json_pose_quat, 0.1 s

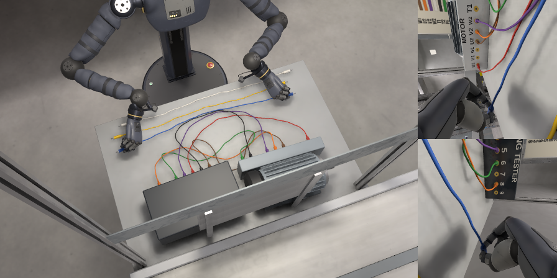R 566 -400 59, 17 -76 -63, 99 15 8, 2, tips 14 34 124, 16 57 126, 7 44 68, -10 42 60, -22 41 54. L 560 329 57, 18 75 -63, -98 17 -8, 2, tips 14 -35 124, 16 -58 126, 6 -44 68, -10 -41 60, -22 -40 54. Base. Camera 1278 -254 1688, -36 11 -93, 33 94 -2
{"right": {"position": [0.566, -0.400, 0.059], "rotation": [0.348, 0.601, 0.674, -0.251], "gripper": 0.002, "thumb": [0.014, 0.034, 0.124], "index": [0.016, 0.057, 0.126], "middle": [0.007, 0.044, 0.068], "ring": [-0.010, 0.042, 0.060], "little": [-0.022, 0.041, 0.054]}, "left": {"position": [0.560, 0.329, 0.057], "rotation": [0.352, -0.594, 0.680, 0.248], "gripper": 0.002, "thumb": [0.014, -0.035, 0.124], "index": [0.016, -0.058, 0.126], "middle": [0.006, -0.044, 0.068], "ring": [-0.010, -0.041, 0.060], "little": [-0.022, -0.040, 0.054]}, "base": [0.000, 0.000, 0.000]}

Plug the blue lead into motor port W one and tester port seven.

{"right": {"position": [0.587, -0.396, 0.074], "rotation": [0.366, 0.541, 0.720, -0.234], "gripper": 0.000, "thumb": [0.014, 0.043, 0.122], "index": [0.017, 0.049, 0.124], "middle": [0.006, 0.044, 0.067], "ring": [-0.010, 0.042, 0.059], "little": [-0.021, 0.041, 0.054]}, "left": {"position": [0.580, 0.327, 0.071], "rotation": [0.369, -0.534, 0.725, 0.230], "gripper": 0.000, "thumb": [0.014, -0.042, 0.122], "index": [0.017, -0.051, 0.124], "middle": [0.006, -0.044, 0.067], "ring": [-0.010, -0.042, 0.060], "little": [-0.021, -0.041, 0.053]}}
